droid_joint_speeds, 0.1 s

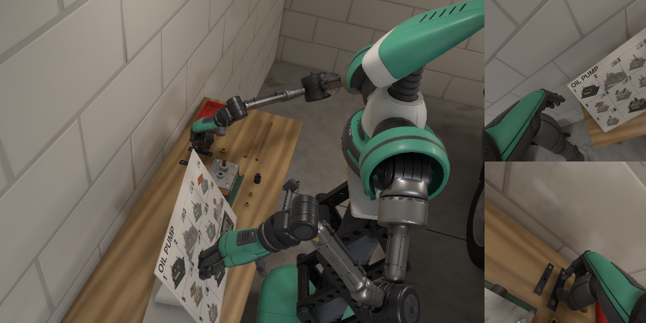R joints 35 41 -48 99 19 -72 56, 535 -202 71, 2 -2 -100, 98 -18 3, 7, tips 15 31 124, 15 61 125, 7 45 63, -10 43 56, -22 42 51. L joints 2 57 41 118 66 -101 4, 373 465 342, 0 0 -100, -100 0 0, 96, tips 15 12 123, 21 -106 124, 4 -106 125, -13 -107 122, -28 -104 102. Torso joints 370. Base. Camera 390 1023 1132, 0 -74 -67, -99 -9 11

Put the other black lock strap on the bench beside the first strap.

[-0.05, -0.14, -0.05, -0.42, -0.14, 0.35, -0.03, 1.00, 0.000, 0.000, 0.000, 0.000, 0.000, 0.000, 0.000, 0.000, 0.000, 0.000, 0.000, 0.000, 0.000, 0.000, 0.000, -0.01, -0.01, 0.02, 0.01, 0.00, -0.01, 0.00, 0.00, 0.000, 0.000, 0.000, 0.000, 0.000, 0.000, 0.000, 0.000, 0.000, 0.000, 0.000, 0.000, 0.000, 0.000, 0.000, 0.000, 0.000, 0.000, 0.00]
